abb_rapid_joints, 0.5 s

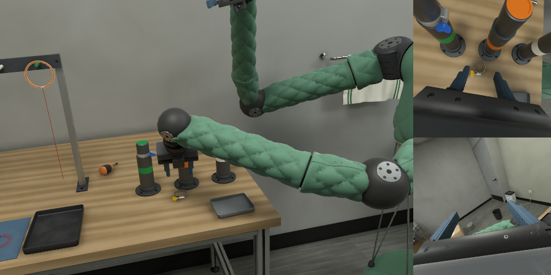R joints 66 30 -17 112 -104 67 16, 775 -138 565, 56 83 -7, 80 -56 -19, 110. L joints 73 6 -57 58 -96 90 -58, 960 -141 97, -13 -48 -87, -97 25 0, 55. Torso joints 558. Camera 1218 856 609, -31 -88 -37, -93 35 -6
T_ROB_R: MoveAbsJ [65.8,30.1,-17.0,112.4,-103.9,66.7,16.1], vmax, fine, tool0;
T_ROB_R: g_MoveTo 110.0;
T_ROB_L: MoveAbsJ [73.5,6.0,-57.1,57.9,-95.7,90.0,-58.2], vmax, fine, tool0;
T_ROB_L: g_MoveTo 54.7;
Set_torso [557.8];

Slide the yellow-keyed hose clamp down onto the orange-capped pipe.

T_ROB_R: MoveAbsJ [66.1,30.0,-17.1,112.4,-104.0,66.8,16.3], vmax, fine, tool0;
T_ROB_L: MoveAbsJ [73.4,6.3,-57.0,58.4,-95.6,90.1,-57.9], vmax, fine, tool0;
